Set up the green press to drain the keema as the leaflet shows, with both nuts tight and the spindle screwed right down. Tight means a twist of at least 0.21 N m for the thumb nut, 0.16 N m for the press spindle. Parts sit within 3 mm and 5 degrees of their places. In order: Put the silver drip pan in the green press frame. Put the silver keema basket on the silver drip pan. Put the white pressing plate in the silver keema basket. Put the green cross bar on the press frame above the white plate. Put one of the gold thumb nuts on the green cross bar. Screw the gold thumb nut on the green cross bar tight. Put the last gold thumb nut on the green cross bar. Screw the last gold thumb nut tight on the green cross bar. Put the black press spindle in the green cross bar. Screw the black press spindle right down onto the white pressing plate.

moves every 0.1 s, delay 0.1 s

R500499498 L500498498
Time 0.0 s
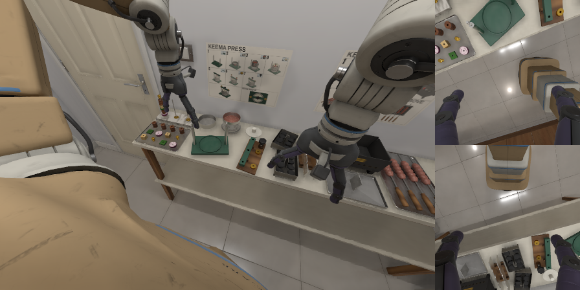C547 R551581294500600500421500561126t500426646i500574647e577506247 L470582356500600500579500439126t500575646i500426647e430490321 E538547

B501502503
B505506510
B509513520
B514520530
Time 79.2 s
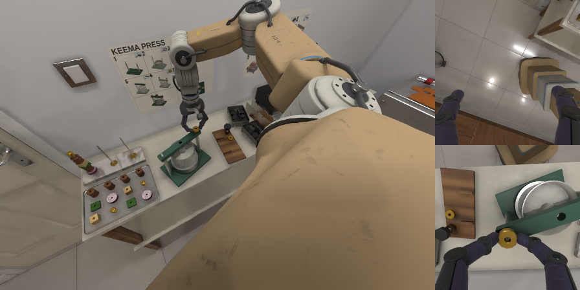C552 R479620363500600500402500480021t500481645i500519646e528529359 L375580188500600500556500583126t500575646i500426647e412488150 E444552

R501498500501558500500e499500500
R501498499500559500500e497497499
R501498500500558500500
R501498500500558500500
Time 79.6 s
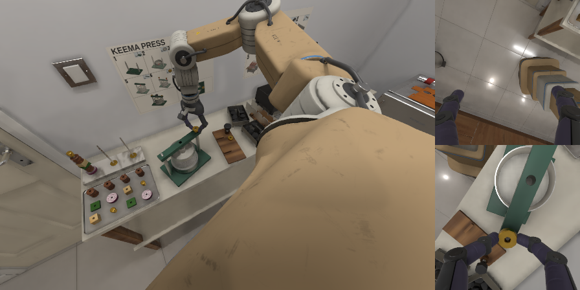C552 R479619363500600500420501560021t500481645i500519646e528529359 L375580188500600500556500583126t500575646i500426647e412488150 E444552

R501498500501553500500t500516494i500477490e498503500
R501499499501536500500t500506498i500492497
Rt500499500i500501500
Rt500497500i500503500
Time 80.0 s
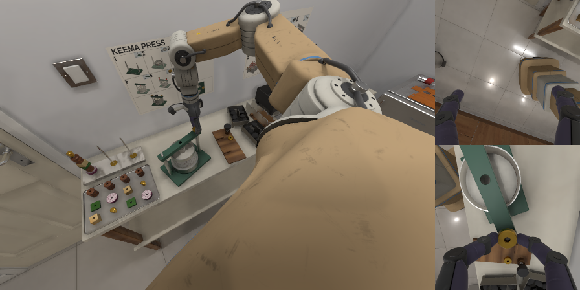C552 R479620363501600500460500592024t500479646i500520646e528531359 L375580188500600500556500583126t500575646i500426647e412488150 E444552

Rt500496500i500504500
hold
hold
Rt500499500i500502500
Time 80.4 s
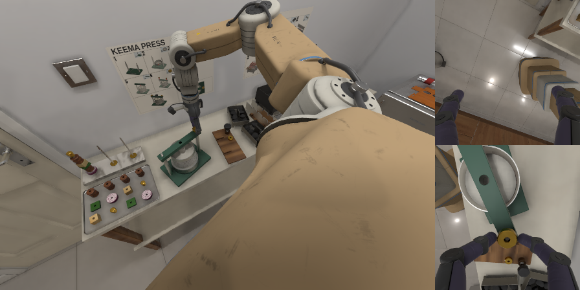C552 R479620363501600500460500592031t500476646i500523646e528530359 L375580188500600500556500583126t500575646i500426647e412488150 E444552

R501498499500496500500t500499500
R501498500500477500500t500499500
R501498500500456500500t500499500
R501499499499445500500
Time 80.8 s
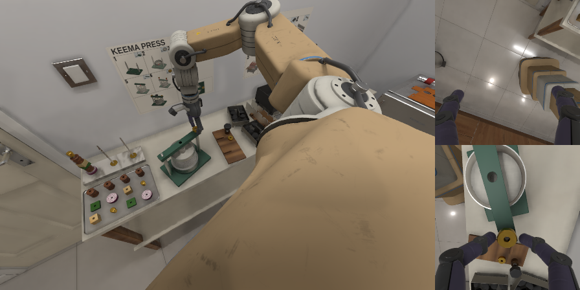C552 R479619364500600501433500574033t500475646i500525646e528530359 L375580188500600500556500583126t500575646i500426647e412488150 E444552

R501499498499442500500e495492498
R501499499500441500500i500501501
R501498499500441500500
R501498499500441500500
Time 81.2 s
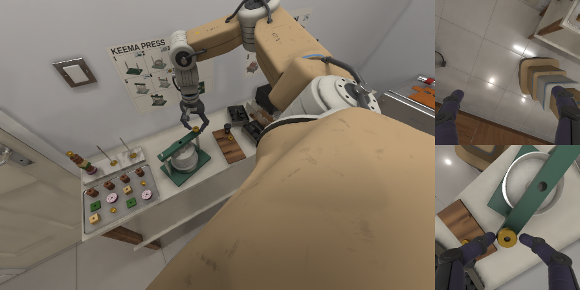C552 R479620364501600500400501498035t500474646i500526647e528527358 L375580188500600500556500583126t500575646i500426647e412488150 E444552

R501499499500443500500
R501499499500443500500e496492498
R501498499499442500500e497497499
R501498499500442500500
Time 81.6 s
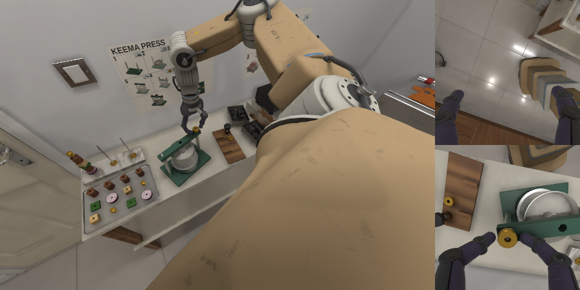C552 R479619363500600500435500424035t500474646i500526647e527525358 L375580188500600500556500583126t500575646i500426647e412488150 E444552

R502499499500443500500
R501499500500441500500e498501500
R501499499500442500500
R501499499500442500500
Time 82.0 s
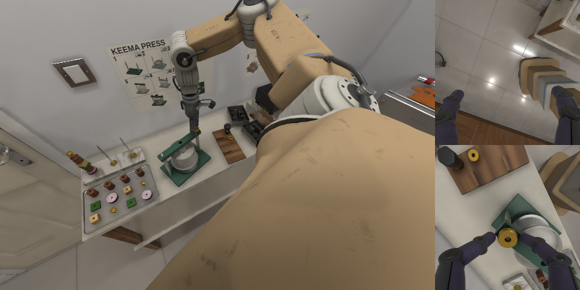C552 R479620363500600500513500401035t500474646i500526647e527525358 L375580188500600500556500583126t500575646i500426647e412488150 E444552

R501498499500443500500e496500499
R501498499500442500500
R501499499500441500500e498502500
R501498499500442500500
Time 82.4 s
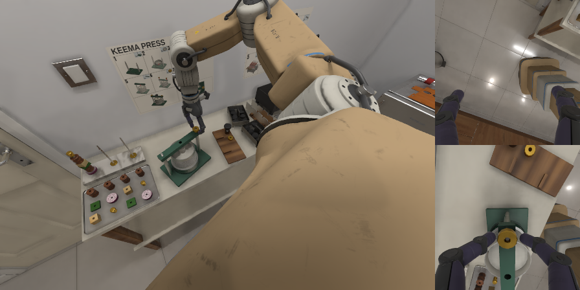C552 R479619363500600500583500444035t500474646i500526647e527525358 L375580188500600500556500583126t500575646i500426647e412488150 E444552

R501499499500442500500
R501499499500443500500e498502500
R501499499500442500500
R501499500499443500500e498502500
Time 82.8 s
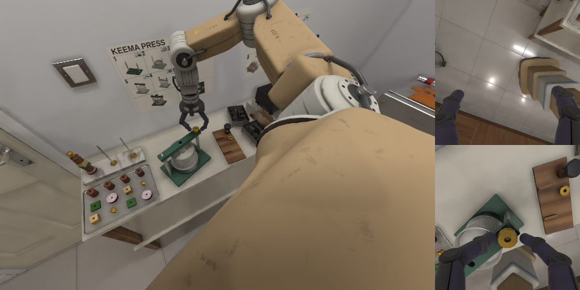C552 R479620363500600500597499524035t500474646i500526647e527525358 L375580188500600500556500583126t500575646i500426647e412488150 E444552

R501498500499442500500
R501498499500441500500
R501498499500445501500
R501499499500465500500
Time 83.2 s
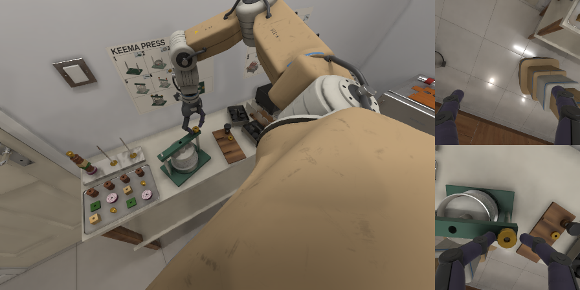C552 R479620363500600500547500588035t500474646i500526647e527524357 L375580188500600500556500583126t500575646i500426647e412488150 E444552

R501499499500487500500
hold
hold
R501498500i500498499
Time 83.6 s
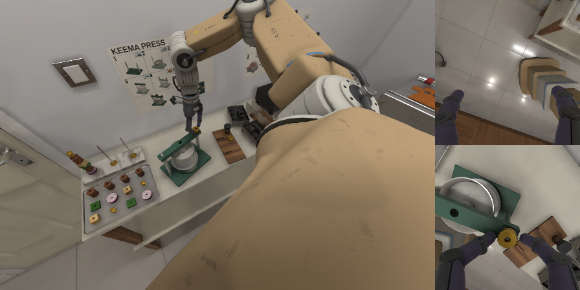C552 R479620363500600500537500593035t500474646i500526647e527523357 L375580188500600500556500583126t500575646i500426647e412488150 E444552

Rt500506499i500491498
R501497499t500504500i500495500
R501498499t500504500i500496500
Rt500499501i500500501
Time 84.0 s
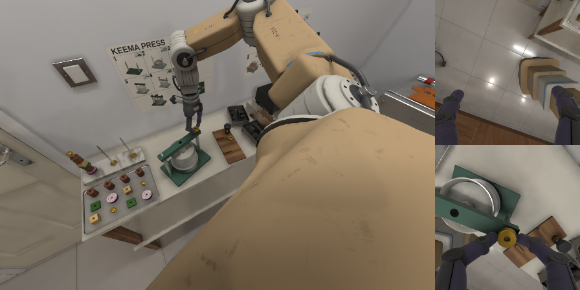C552 R479619364500600500537500593026t500478646i500521646e527523357 L375580188500600500556500583126t500575646i500426647e412488150 E444552

Rt500512496i500482493
Rt500524489i500466482
R501499499500504500500t500532483i500457472
R501498499500523500500i500458473
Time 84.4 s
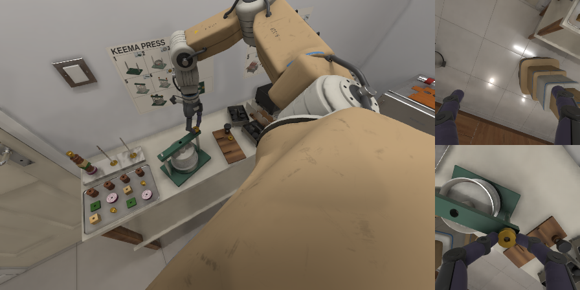C552 R479619363500600500539500592021t500480645i500518645e527524357 L375580188500600500556500583126t500575646i500426647e412488150 E444552

R501498499500543500500t500531483i500457473
R501498499501554500500t500531484
R501498499501556500500
R501498499500555500500
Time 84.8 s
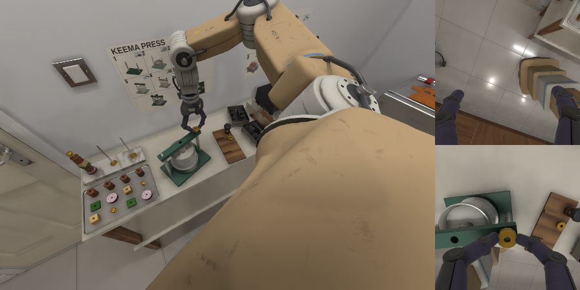C552 R479620363501600500589499546020t500481645i500518645e527526358 L375580188500600500556500583126t500575646i500426647e412488150 E444552

R501498499500557500500
R500498499501555500500
R500498499501556500500e497504500
R501498499500556500500
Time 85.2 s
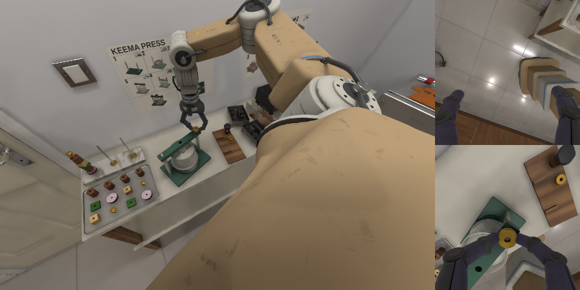C552 R479620363501600500594500467020t500481645i500518645e528529358 L375580188500600500556500583126t500575646i500426647e412488150 E444552

R501498500500557500500e499498500
R501498500500555500500
R501498499501556500500
R501498499501557500500e497498499
